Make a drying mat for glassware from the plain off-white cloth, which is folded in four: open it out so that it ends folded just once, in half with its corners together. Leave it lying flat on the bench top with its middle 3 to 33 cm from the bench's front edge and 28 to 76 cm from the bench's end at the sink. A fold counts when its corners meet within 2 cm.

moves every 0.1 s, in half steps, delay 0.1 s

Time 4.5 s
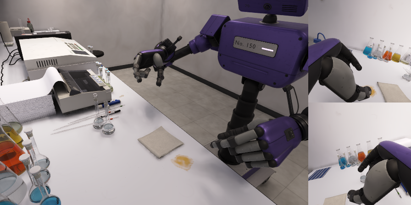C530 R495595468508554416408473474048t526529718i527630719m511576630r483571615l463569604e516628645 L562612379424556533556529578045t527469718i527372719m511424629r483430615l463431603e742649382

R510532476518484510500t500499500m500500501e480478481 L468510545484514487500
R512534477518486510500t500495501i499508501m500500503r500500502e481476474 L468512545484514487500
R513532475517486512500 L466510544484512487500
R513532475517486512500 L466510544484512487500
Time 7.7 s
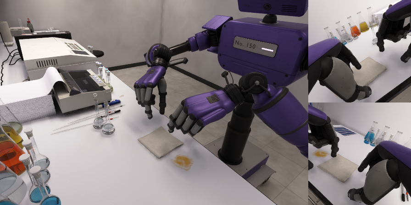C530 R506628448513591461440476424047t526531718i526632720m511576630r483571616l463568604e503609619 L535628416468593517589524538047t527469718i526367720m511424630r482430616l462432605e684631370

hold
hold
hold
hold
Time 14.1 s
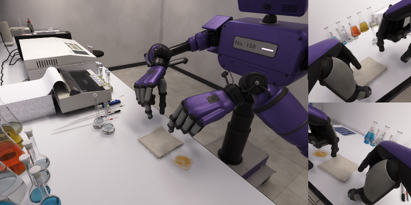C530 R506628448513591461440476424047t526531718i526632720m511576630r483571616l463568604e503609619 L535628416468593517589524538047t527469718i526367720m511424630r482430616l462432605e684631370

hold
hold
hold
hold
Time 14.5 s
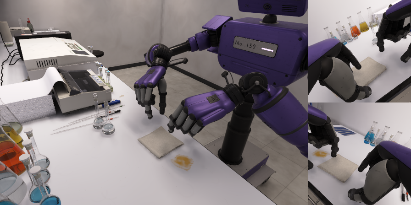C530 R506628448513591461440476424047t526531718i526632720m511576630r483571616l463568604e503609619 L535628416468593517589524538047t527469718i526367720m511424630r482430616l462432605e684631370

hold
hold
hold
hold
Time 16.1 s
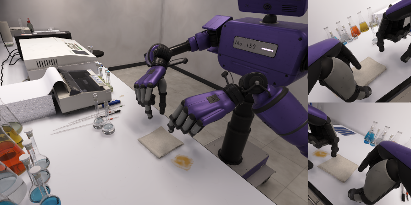C530 R506628448513591461440476424047t526531718i526632720m511576630r483571616l463568604e503609619 L535628416468593517589524538047t527469718i526367720m511424630r482430616l462432605e684631370

hold
hold
hold
hold
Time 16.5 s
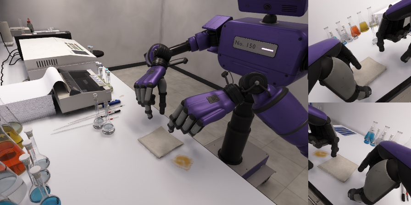C530 R506628448513591461440476424047t526531718i526632720m511576630r483571616l463568604e503609619 L535628416468593517589524538047t527469718i526367720m511424630r482430616l462432605e684631370

hold
hold
hold
hold
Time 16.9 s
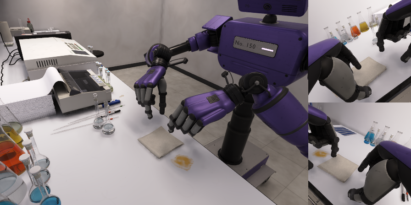C530 R506628448513591461440476424047t526531718i526632720m511576630r483571616l463568604e503609619 L535628416468593517589524538047t527469718i526367720m511424630r482430616l462432605e684631370

hold
hold
hold
hold
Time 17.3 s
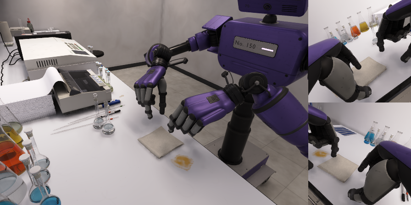C530 R506628448513591461440476424047t526531718i526632720m511576630r483571616l463568604e503609619 L535628416468593517589524538047t527469718i526367720m511424630r482430616l462432605e684631370

hold
hold
hold
hold
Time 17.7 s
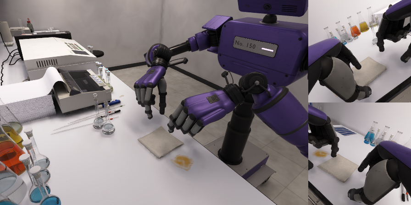C530 R506628448513591461440476424047t526531718i526632720m511576630r483571616l463568604e503609619 L535628416468593517589524538047t527469718i526367720m511424630r482430616l462432605e684631370

hold
hold
hold
hold
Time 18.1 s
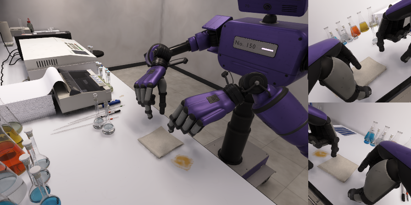C530 R506628448513591461440476424047t526531718i526632720m511576630r483571616l463568604e503609619 L535628416468593517589524538047t527469718i526367720m511424630r482430616l462432605e684631370

hold
hold
hold
hold
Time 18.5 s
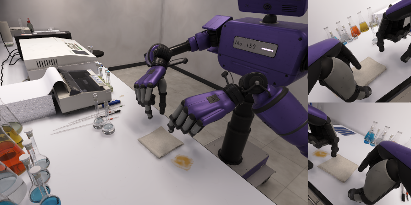C530 R506628448513591461440476424047t526531718i526632720m511576630r483571616l463568604e503609619 L535628416468593517589524538047t527469718i526367720m511424630r482430616l462432605e684631370

hold
hold
hold
hold
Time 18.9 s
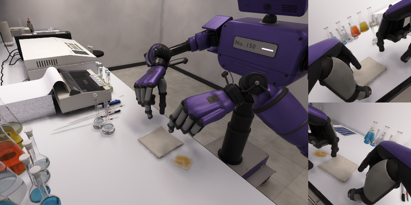C530 R506628448513591461440476424047t526531718i526632720m511576630r483571616l463568604e503609619 L535628416468593517589524538047t527469718i526367720m511424630r482430616l462432605e684631370

hold
hold
hold
hold
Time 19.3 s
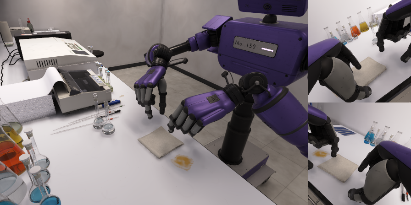C530 R506628448513591461440476424047t526531718i526632720m511576630r483571616l463568604e503609619 L535628416468593517589524538047t527469718i526367720m511424630r482430616l462432605e684631370

hold
hold
hold
hold
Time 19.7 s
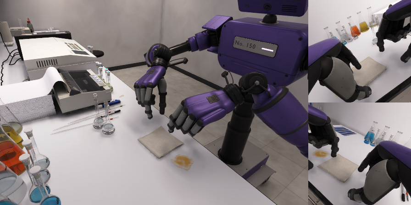C530 R506628448513591461440476424047t526531718i526632720m511576630r483571616l463568604e503609619 L535628416468593517589524538047t527469718i526367720m511424630r482430616l462432605e684631370

hold
hold
R503506484504502495500 L494506493504494495500
R504512465509506493500 L485514485508490491500
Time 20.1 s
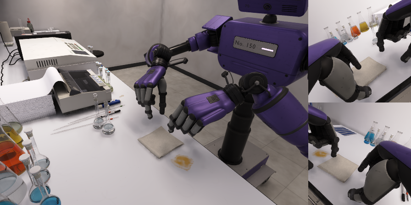C530 R506628447513591461439476424047t526531718i526632720m511576630r483571616l463568604e503609619 L535628415468593517589524539047t527469718i526367720m511424630r482430616l462432605e684631370

R505518452513508490500 L479520478509488489500
R505518452513508490500 L482518477510486487500
R506516455513510490500 L482514481512486488500
R504514454510510491500 L481516479511486489500
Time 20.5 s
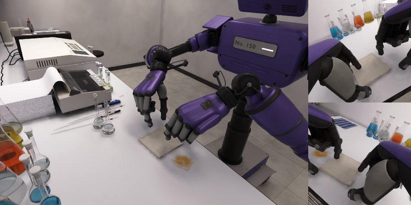C530 R507633438520593469434490426047t526531718i526632720m511576630r483571616l463568604e503607605 L530633411475594523586511549047t527469718i526367720m511424630r482430616l462432605e677631372

R505518452510510491500 L482520477509486489500
R504518454509508493500 L483518480508488491500
R503510467508506497500e510490441 L487510486505490493500
R503504477504506500500e506492459 L491506490502492496500
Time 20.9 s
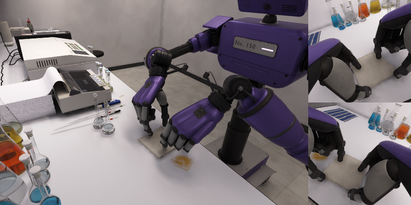C530 R508637428526594477429502429047t526531718i526632720m511576630r483571616l463568604e505605589 L526637406481594529582499557047t527469718i526367720m511424630r482430616l462432605e671630374

R504498491
R503500499497502501500
hold
L502498501500500500500
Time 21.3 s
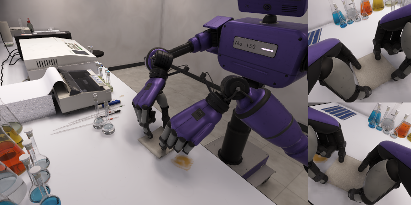C530 R508638426526594478428503431047t526531718i526632720m511576630r483571616l463568604e505604584 L526638405482594529580497559047t527469718i526367720m511424630r482430616l462432605e669629375

hold
hold
hold
hold
hold
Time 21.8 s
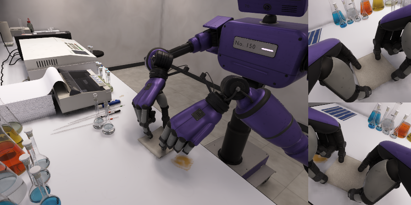C530 R508638426526594477428503431047t526531718i526632720m511576630r483571616l463568604e505604585 L526638405482594529580497559047t527469718i526367720m511424630r482430616l462432605e669629375

hold
R502500501
R502504501
R504508502
R504508502
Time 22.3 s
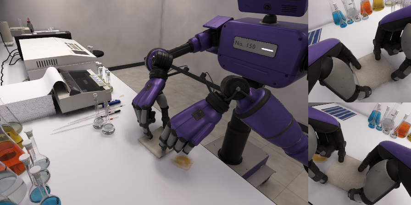C530 R508639426526594477428503431047t526531718i526632720m511576630r483571616l463568604e505604585 L526638405482594529580497559047t527469718i526367720m511424630r482430616l462432605e669629375

R502498501
hold
L502498501
hold
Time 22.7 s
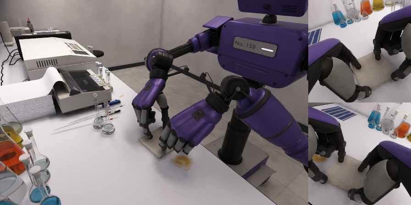C530 R508639426525594477428502431047t526531718i526632720m511576630r483571616l463568604e505605585 L526638405482594529580497559047t527469718i526367720m511424630r482430616l462432605e669629375

hold
Ri500501499
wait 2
Ri499501500
hold
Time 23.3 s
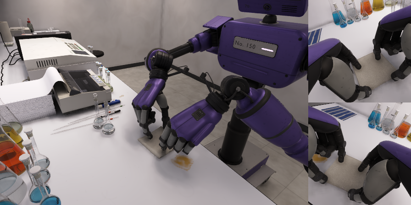C530 R508639426526594477428503431047t526531718i526633719m511576630r483571616l463568604e505605585 L526638405482594529580497559047t527469718i526367720m511424630r482430616l462432605e669629375

R503498503 L502500501
L501504503
Ri500500501 L501506503
R502498501 L499506502
Ri500499501
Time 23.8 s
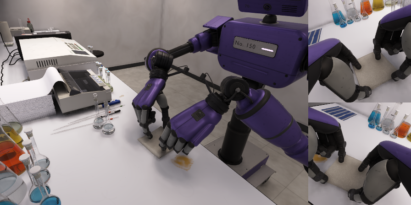C530 R508639426526594477428503431047t526531718i526633719m511576630r483571616l463568604e505605585 L525639405482594529580498559047t527469718i526368720m511424630r482430616l462432605e670630375

Ri500499500
Li500499500
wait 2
R501500498t500503500i500497500 L500504500t500497500i500501500
R499500497503500499500t500507499i500494499m500500499r500500499l501501500 L498504499t500492499i500503500m500500499r500500499l501500499
R497500497t501518497i502483497m500500495r500500496l501501497 L498504499t500482497i501514498m500500496r500499496l501500496
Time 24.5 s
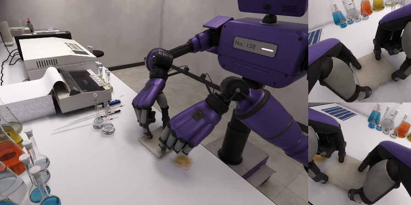C530 R508639426525594477428503431046t526532718i526632720m511576630r483571616l463568604e505605585 L525639405481594528580498559046t527468718i527369719m511424630r482430616l462432605e670630375

R497500497t502529494i503472494m500499494r500500495l501501495 L496504498t502471494i503526495m500501494r500500495
R497500497t502532493i503469493m500500494r500500495 L496504498t502467492i503532492m500501494r500500495l501499495
R497496497t502525494i503477494m500500494r500500495l501501496 L498500499t502474494i503525494m500500494r500500495l501499496
R497496497t498482505i497517505m500500504r500500504l500500503 L499496497t501488498i501512498m500500494r500499495l502499496
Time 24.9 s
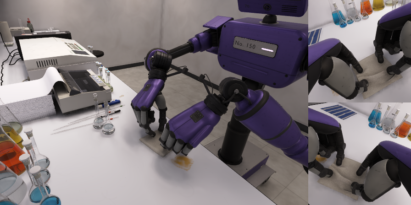C530 R507639425526594478428504431004t528560713i529605714m511575623r483570611l463569600e505604583 L524640404482594529580497559004t528439712i529394714m511425624r482430611l463431600e669630375

R499496497t497476507i496521507m500499506r500500504l500498504 L497496497t500497501i500503501m500500496l501499497
R499498497t498478506m500499506 L496498498t499505502i498496502m500500501r500500499l501500500
R497498497t500497501i499501501m500501504r499500503l500500503 L496498498t498514504i497488504m500500507r500500504l501501503
R496498498t500508500i500498500m500501502r499500501l500501501 L496498498t498520505i497483505m500499508r500501508l500500505
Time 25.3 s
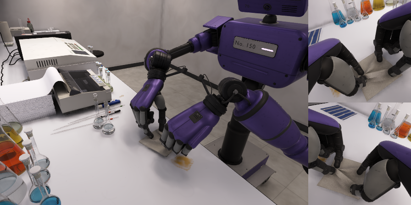C530 R506639424526594478428504431024t526546717i527617719m511575627r483570613l463567602e505604582 L523640404482594529581497559000t528432712i530401714m511425619r483429607l463430596e668629375

R498500499501500498500t501513499i501493499m500501497r500501497l501502497 L497498497t499514505i498489504m499499508r500500507l500499505
R499500497t501519496i502486496m500500494r500500495l501501495 L497500497t500507502i498493502m499500504l500501503
R498500495t502525493i503477494r500500495 L495502496501498498500t500498500i499499501m500499504r500500502l500502503
R498498495t502527491i503474492m500500494r500500495l501501496 L494502498t500493499i499500500m500499501r500500501
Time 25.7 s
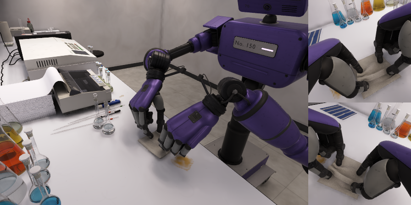C530 R505639423527594479428505431009t527558716i528611718m511576625r483571612l463569600e506603581 L522639403482594529581497559018t526450718i527388719m511425628r483430615l463430602e668629375

R497496497501500498500m500500494r500501495l501501496 L496502498501500498500t500489499i500505499m500499498r500499497l501500499
R497496497t501513496i502487496m500500495r500501495l501501496 L498502499t500501500i499499500m500500501r500499500l501500501
R497496497t501514496m500500495r500501495l500501496 L496502498503500499500t501492498i501510498m500500498r500500498l501499499
R497498497502502501500t501515495i502485495m500500495r500501495l500501496 L496502498t502481494i503521494m500500495r500500495l500499496
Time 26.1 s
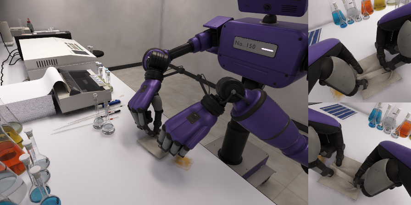C530 R504639422528594479428506431000t528574712i529595714m512576618r483571606l463570595e506603580 L521639402483594529580496560008t526442717i527391718m511424628r483429614l463432603e666628375

Rt498486505i497513504m499501513r500499511l500498510 L498502499t503470490i505528490m500501494l501499495
R500498500500500500500t499483505i498510504m499500514l501497511 Lt502477492i504522492m500500494r500500495l501499496
Rt499484505 Lt502481493m500500494r499499495l501499496
Ri499502502m500501504l500500503 Lt501481493r499499495l501499496
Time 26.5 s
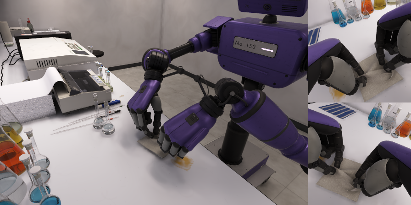C530 R503639421528594480428507431000t527566716i528603718m511575626r483570612l463568602e506602579 L520640401483594531580495559000t528432714i530404715m511424623r483429609l463430599e666628376

Ri499501501l500500501 Lt501481494i502518494m500500495r500499495l500499496
Lt501485495i502514495m500500495r500499495l500499496
Lt500488497i501511497m500500495r500499495l500499496
Rt499499500 Lt500492498i501507498m500499495r499499496l500499496
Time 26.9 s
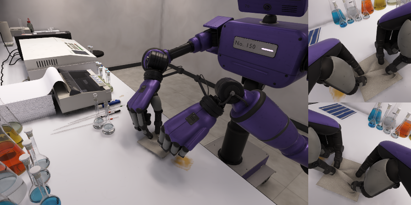C530 R503639421528594480428507431006t527559718i527605719m511576630r483570615l463568604e506602579 L520640401483594530580495560000t528432714i529405716m512424616r483429603l462429593e666628376

R500498500t499504500i500497500 L500498500r499498497l500499497
R494498493503500497500t500505500i501495500 L492496494502500496500t501481494i503518494m500498498r499497499l500499499
R486498487505500493500t500505500 L483494488505500493500t502476491i504523491r500497499
R489498489t500505500i500495500 L487494490t502475491m500499499
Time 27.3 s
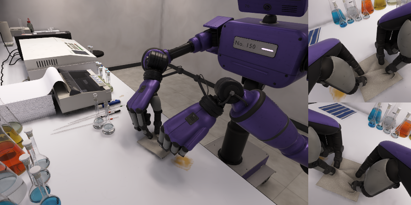C530 R502639421529594480428508431002t526561718i528602720m511576630r483570615l463568604e506602578 L519639401484594531580494560000t528432715i529405717m512422611r482427599l461427589e665627376

Rt500504500i500496500 L497496497t502474490i504524490
Rt500504500i500496501 Lr499499499
Rt500505500i501495500 L504496502497500501500l501500499
Rt500505500i501494500
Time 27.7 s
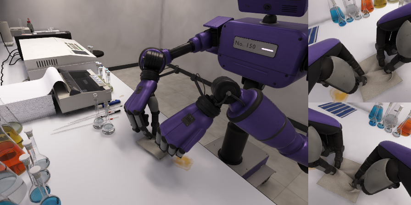C530 R501638419531593482428511431000t526567718i528597720m511576630r483570615l463568604e507600575 L518639400486593533580491559000t528431715i529405717m512421610r483425599l461427590e662626376

Rt500505500i501494499 Lt502474490
Rt500505500i501494499
Rt500506500
Rt500508497i501492497m500500499l501500499
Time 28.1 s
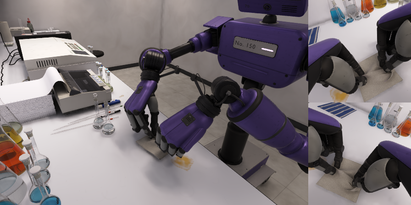C530 R501638419531593482428510431000t526570719i529592720m511576630r483570615l463568604e507601575 L518639400487594532580491559000t528431715i529405717m512421610r482425598l461427589e662625376

Rt502522492i504478492m500500495r499501496l501501496
Rt503534486i506466486m500499494r500500495l501501495
Rt504537485i506464485m500499494r500500495
Rm500500494r500500495l501501496
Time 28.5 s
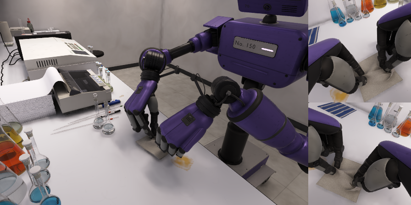C530 R501639419531593482428510431000t526572718i530591720m511576626r483571612l463569601e507601575 L518639399486594532580491559000t528431715i529405717m512421610r482425598l461427589e662625376

Rm500500495
R504498502497500503500t504532487i505470487m500500498
R507496503492500509500t502520493i502483493m500500504r500500503l501499502
R510494507492500509500t501498499i499504499m500500509l501498505
